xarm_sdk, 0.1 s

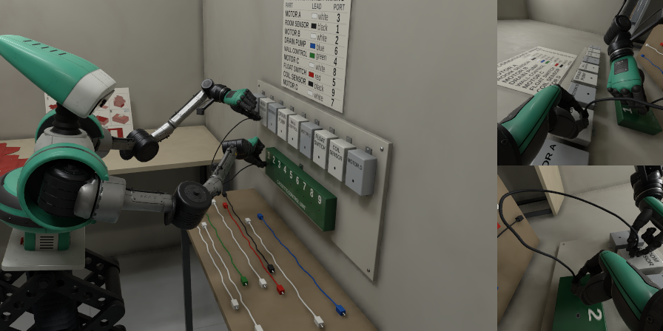R 670 202 977, 71 17 -68, 7 95 31, 2, tips 18 35 124, 17 59 125, 6 45 63, -10 43 56, -22 42 51. L 676 276 1126, 70 -37 -61, 2 86 -51, 1, tips 17 -37 124, 16 -59 125, 7 -45 63, -10 -43 56, -22 -42 51. Base. Camera 143 -1232 1522, 30 89 -34, 95 -32 1
right.set_servo_cartesian([670.3, 202.3, 977.4, 155.6, 41.4, 158.8])
right.set_gripper_position(14)
right.move_thumb(18.0, 35.3, 123.5)
right.move_index(16.9, 58.7, 125.2)
right.move_middle(6.4, 45.0, 62.6)
right.move_ring(-10.0, 43.0, 56.1)
right.move_little(-22.0, 42.2, 50.6)
left.set_servo_cartesian([675.6, 276.2, 1125.7, -140.2, 37.9, -154.4])
left.set_gripper_position(6)
left.move_thumb(17.1, -36.6, 123.8)
left.move_index(16.2, -59.5, 124.8)
left.move_middle(6.6, -45.0, 62.7)
left.move_ring(-10.1, -42.6, 56.1)
left.move_little(-21.9, -41.9, 50.9)
base.move(0.0, 0.0, 0.0)

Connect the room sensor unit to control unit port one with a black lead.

right.set_servo_cartesian([673.7, 199.8, 974.1, 155.6, 41.9, 161.3])
right.set_gripper_position(0)
right.move_thumb(21.0, 65.3, 109.5)
right.move_index(21.9, 28.8, 110.2)
right.move_middle(6.3, 45.0, 62.6)
right.move_ring(-10.2, 42.4, 56.0)
right.move_little(-21.6, 42.2, 50.5)
left.set_servo_cartesian([679.3, 276.5, 1121.5, -139.8, 38.9, -153.6])
left.set_gripper_position(0)
left.move_thumb(20.1, -65.6, 109.8)
left.move_index(22.2, -30.4, 109.8)
left.move_middle(6.6, -45.1, 62.7)
left.move_ring(-10.2, -42.8, 56.0)
left.move_little(-21.6, -41.9, 50.8)
base.move(0.2, -0.1, 0.0)
